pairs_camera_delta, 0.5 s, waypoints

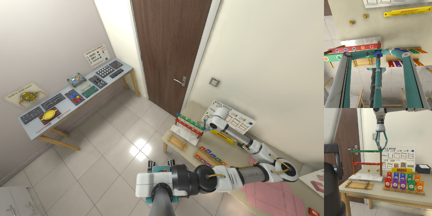R 385 188 953, 1 49 87, 31 83 -47, 19, tips 0 -16 199, 15 9 199, -13 8 199. Base. Camera 1195, -1 -53 -85

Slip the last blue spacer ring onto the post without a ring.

position x=+0 y=+0 z=+0 grip=+16 thumb thumb_x=+0 thumb_y=-7 thumb_z=+0 index index_x=+7 index_y=+4 index_z=+0 middle middle_x=-7 middle_y=+4 middle_z=+0 | base forward=+0 left=+0 turn_left=+0.0
